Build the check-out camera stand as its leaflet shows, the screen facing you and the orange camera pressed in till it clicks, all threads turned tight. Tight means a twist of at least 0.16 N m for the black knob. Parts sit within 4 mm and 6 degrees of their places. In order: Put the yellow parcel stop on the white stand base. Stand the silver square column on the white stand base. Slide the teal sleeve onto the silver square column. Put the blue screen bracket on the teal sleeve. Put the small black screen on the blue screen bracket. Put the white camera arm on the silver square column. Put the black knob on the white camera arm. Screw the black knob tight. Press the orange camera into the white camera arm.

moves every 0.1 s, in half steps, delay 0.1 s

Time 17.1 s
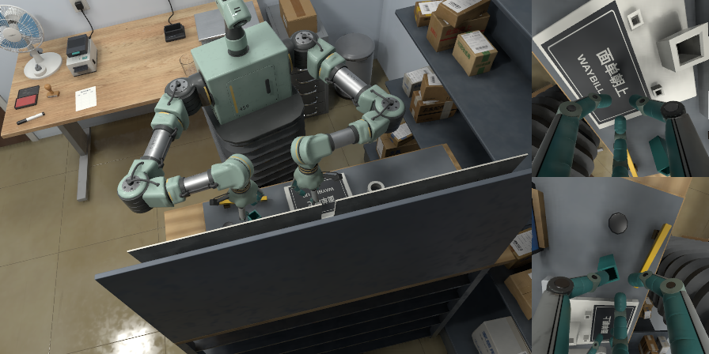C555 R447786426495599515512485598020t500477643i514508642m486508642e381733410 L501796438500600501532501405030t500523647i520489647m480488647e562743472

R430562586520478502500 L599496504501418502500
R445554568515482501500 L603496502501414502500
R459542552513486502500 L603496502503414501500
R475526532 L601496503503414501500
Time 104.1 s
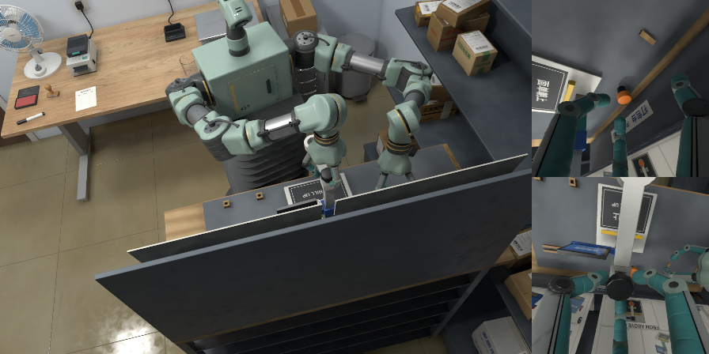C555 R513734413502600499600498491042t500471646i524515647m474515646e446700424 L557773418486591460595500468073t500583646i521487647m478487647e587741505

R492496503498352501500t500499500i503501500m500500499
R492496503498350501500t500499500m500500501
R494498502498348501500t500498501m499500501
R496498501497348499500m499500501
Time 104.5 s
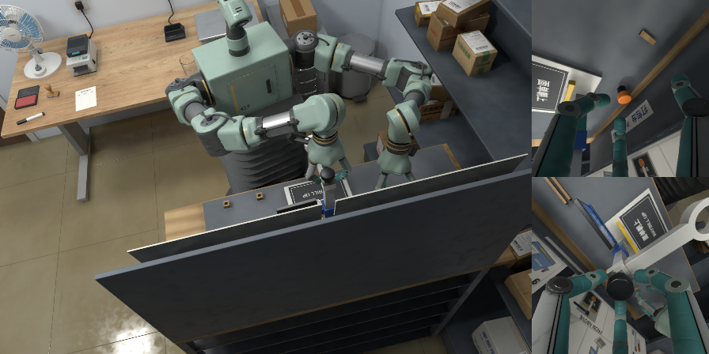C555 R512733413502600499574499567045t500470646i526516647m473516646e444696425 L557773418486591460595500468073t500583646i521487647m478487647e587741505

R496498501497350499500i501500500
R496498501497350499500
R496496501496350501500
R496496501496350501500
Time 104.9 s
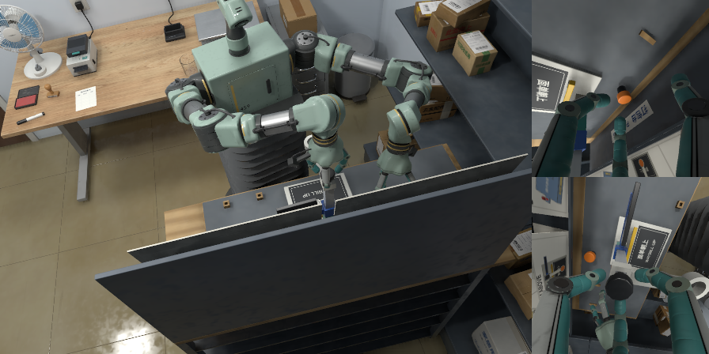C555 R512733413503600500489500599047t500468647i527516647m473515647e443692426 L557773418486591460595500468073t500583646i521487647m478487647e587741505

R497498503496350501500
R497498503497348499500
R495498504497348499500
R494498502497348499500e507500502
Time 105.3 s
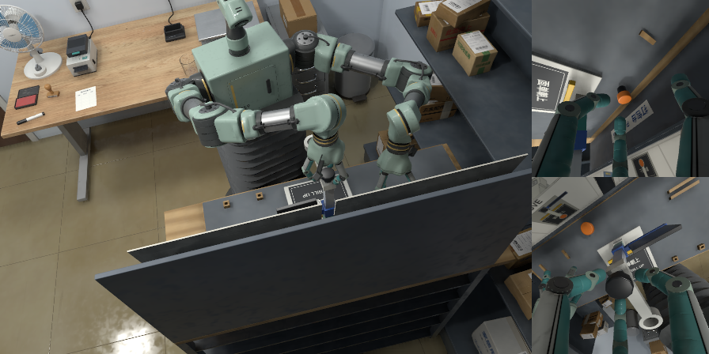C555 R512733413502600500419502558047t500468647i527516647m473515647e443690428 L557773418486591460595500468073t500583646i521487647m478487647e587741505

R494496502496350499500
R496498501496350499500
R496498501496350501500
R496498501496348501500
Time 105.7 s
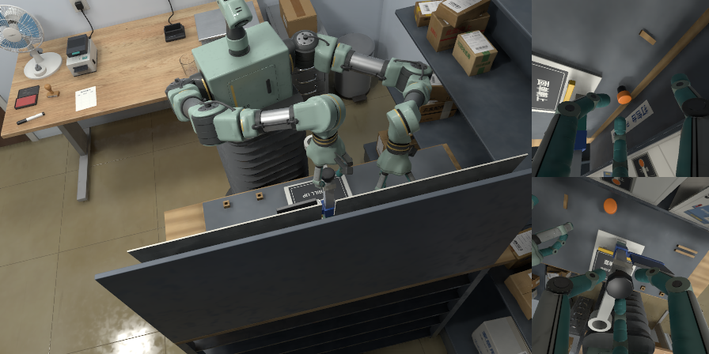C555 R512733413502600500402502478047t500468647i527516647m473515647e443689428 L557773418486591460595500468073t500583646i521487647m478487647e587741505

R497498503498348501500
R497498503497350499500
R496498501497350499500
R496498501496354499500
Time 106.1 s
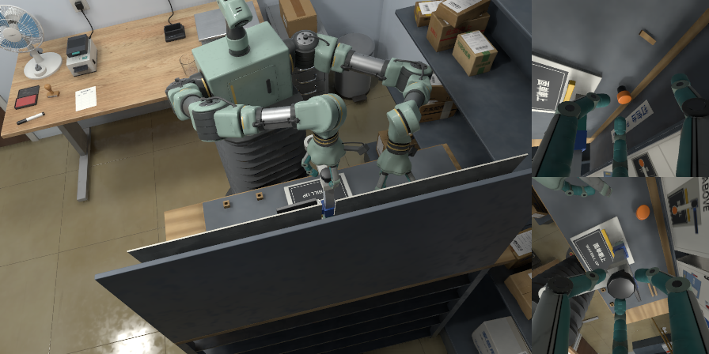C555 R512733413502600500442501418047t500468647i527516647m473515647e443688429 L557773418486591460595500468073t500583646i521487647m478487647e587741505

R494498502498372501500
R496498501498398501500
R497498503500436500500
hold
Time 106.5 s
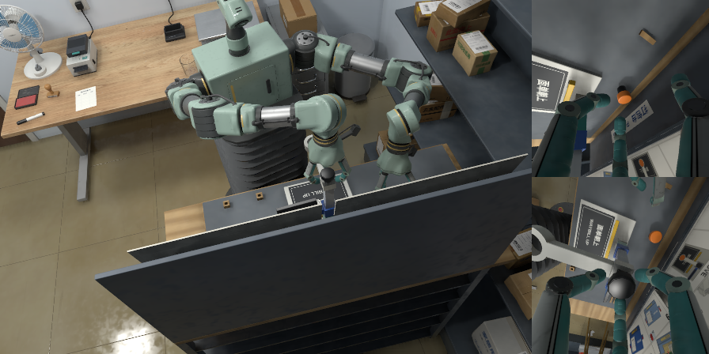C555 R512733413501600500511500401047t500468647i527516647m473515647e443686430 L557773418486591460595500468073t500583646i521487647m478487647e587741505

hold
R494498502
hold
hold
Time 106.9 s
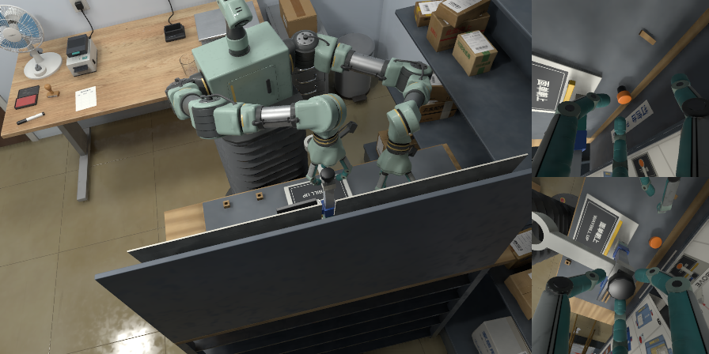C555 R512733413502600500516500401047t500468647i527516647m473515647e443686430 L557773418486591460595500468073t500583646i521487647m478487647e587741505

R496498501500502500500t500506500i496497500m505498500
R496498501500506500500
R496498501500510500500t500506500i495498500m505497500
R496498501500516500500t500506500i495498500m505497500
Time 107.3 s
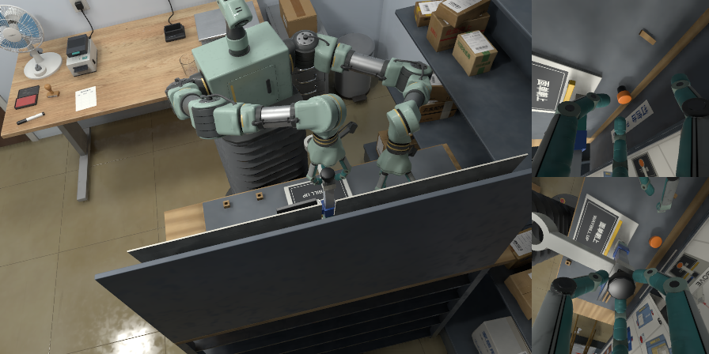C555 R512733413502600500514500401039t500473647i525514647m477514647e443686430 L557773418486591460595500468073t500583646i521487647m478487647e587741505

R496498501500526500500t500501500i499500500m505497500
R494498502500542500500t500505498i494497498m506496498
R496498501500574500500t500513494i483491492m515491492
R497498503500608500500t500516493i479489490m518489490e507514495
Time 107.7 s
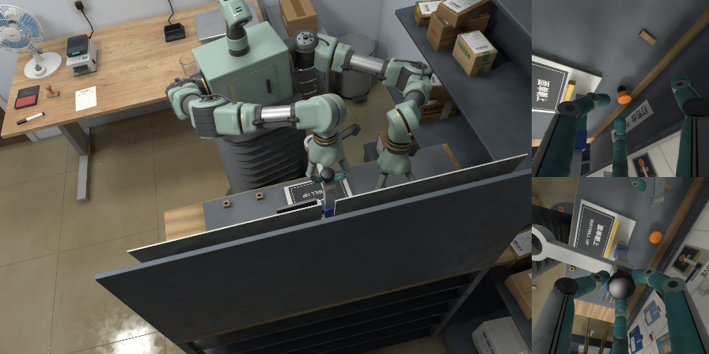C555 R512733413501600500498500400035t500475647i524513647m479513647e443686430 L557773418486591460595500468073t500583646i521487647m478487647e587741505

R497498503502632499500
R494498502502644499500
R494498502502646499500t500515493i479490490m518488490
R494498502502648499500t500518492i476489488m520487488
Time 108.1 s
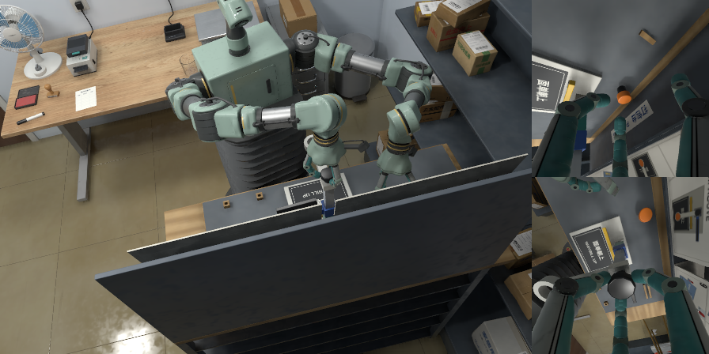C555 R512733413501600500434501425033t500476646i524512647m480513646e443688429 L557773418486591460595500468073t500583646i521487647m478487647e587741505

R494498502502648499500t500520491i474488486m522486486
R494498502502648499500t500520490i473487485m523485485
R494498502503648501500
R494498502503648501500m523485486
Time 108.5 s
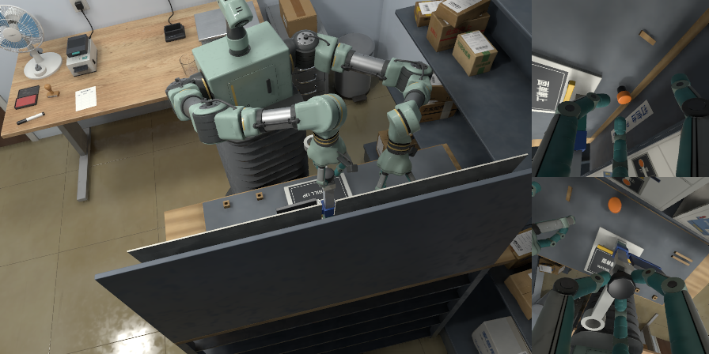C555 R512734413501600500400501508033t500476646i523512646m480512646e443689428 L557773418486591460595500468073t500583646i521487647m478487647e587741505

R494498502503648501500e509520497
R494496502502648499500
R494496502502648499500
R494496502503648501500
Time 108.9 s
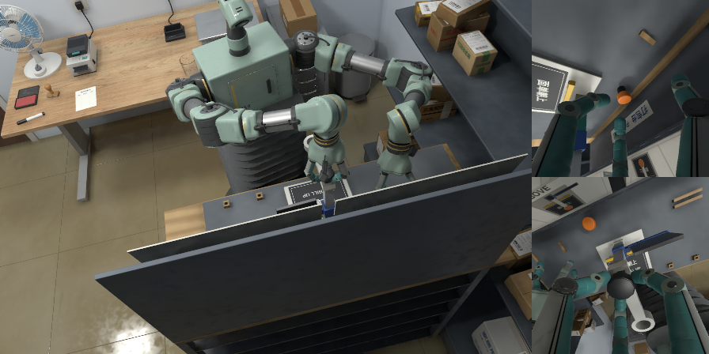C555 R512734413501600500430501571033t500476646i523512646m479512646e444691427 L557773418486591460595500468073t500583646i521487647m478487647e587741505

R492498503503648501500
R493498505503646501500
R493498505502646499500
R495496504502648499500
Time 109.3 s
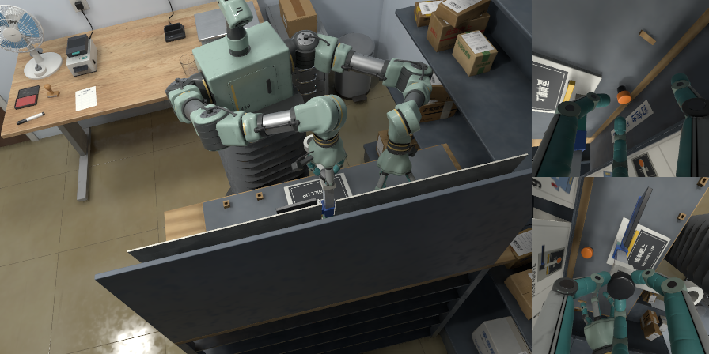C555 R512734413501600500504500600033t500476646i522512646m479512646e444692427 L557773418486591460595500468073t500583646i521487647m478487647e587741505

R495498504502648499500e511522494
R495498504503648501500
R495498504504648501500
R494496502504648501500
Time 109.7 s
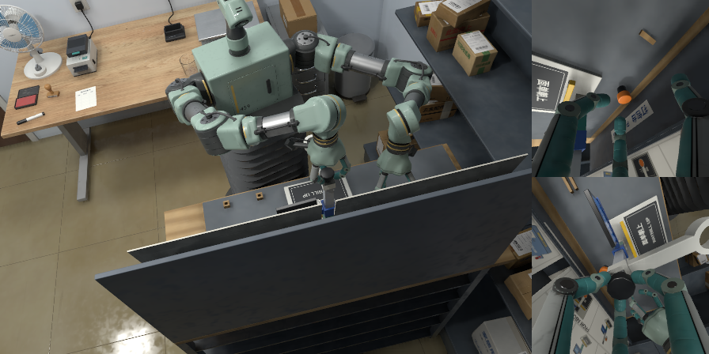C555 R512734413502600500576499565033t500476646i522513646m479512646e444695425 L557773418486591460595500468073t500583646i521487647m478487647e587741505

R494496502502648499500
R494496502502644499500
R496498501502624499500
R496498501502600499500t500520491m525486486e516518498
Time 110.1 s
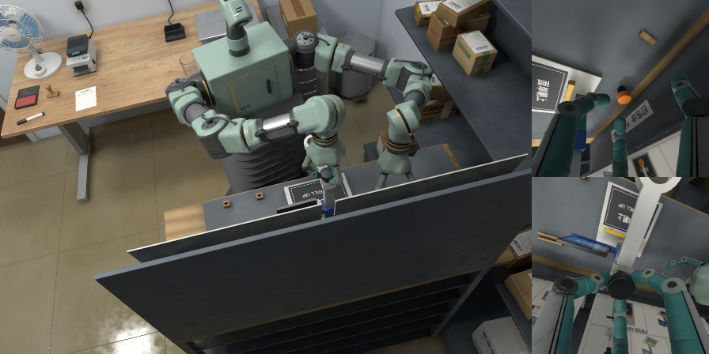C555 R512734413502600500599498490033t500476646i522513646m479512646e445698424 L557773418486591460595500468073t500583646i521487647m478487647e587741505

R496496501501562502500t500517493i478488488m522488488
R497496503501532502500t500514495i482490491m518490491
Rm517490491
Rt500514494i481491491
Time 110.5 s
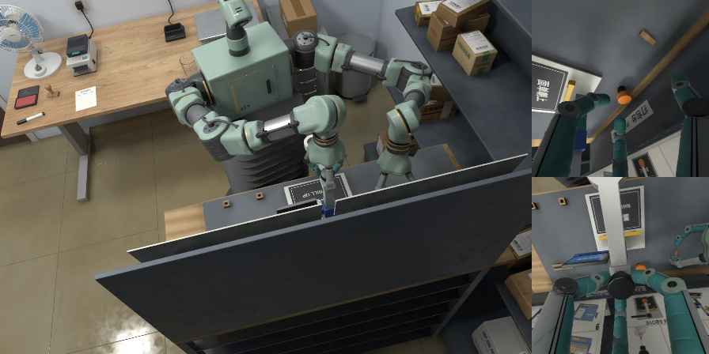C555 R512734413501600500590499456033t500476646i523512646m479512646e446700424 L557773418486591460595500468073t500583646i521487647m478487647e587741505

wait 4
R495496504
hold
hold
hold
R496496501499498498500t500507497i490495496m509495496
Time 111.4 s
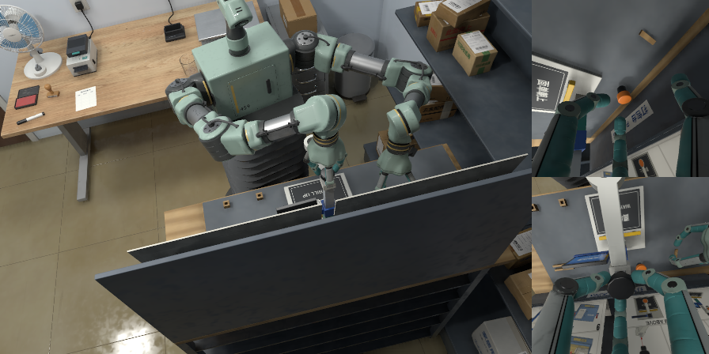C555 R512734413501600500589499455033t500476646i523512646m479512646e446700424 L557773418486591460595500468073t500583646i521487647m478487647e587741505

R496496501499494498500t500499500i499500500m501500500
R496496501500488500500t500499500i501501500m499501500
R497496503500476500500t500498500i502501500m498501500
R497496503500440500500t500497500i503501500m497502500
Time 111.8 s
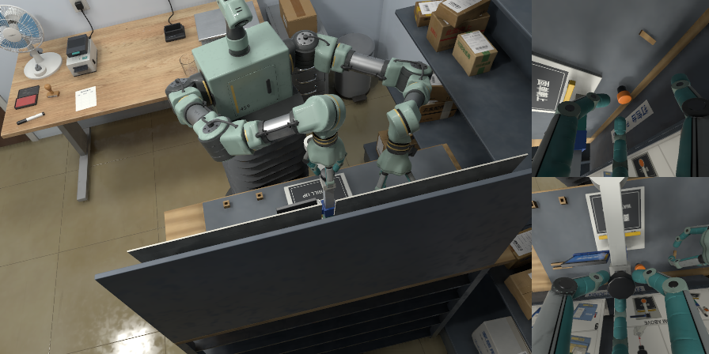C555 R512733413502600500591498459037t500474647i524514647m477513647e446700424 L557773418486591460595500468073t500583646i521487647m478487647e587741505

R497496503497400499500t500495500i504502500m496503500
R494496502497368499500i502502500
R494496502497354499500m498501500
R494496502497350499500m499500500
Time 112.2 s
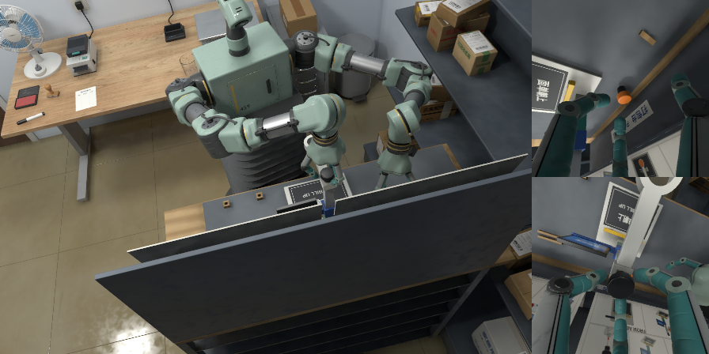C555 R512733413502600500599498511046t500469647i527515647m474516647e445697425 L557773418486591460595500468073t500583646i521487647m478487647e587741505

R496496501497348499500
R496496501497348499500e505490507
R496498501496348499500
R497498503496348499500
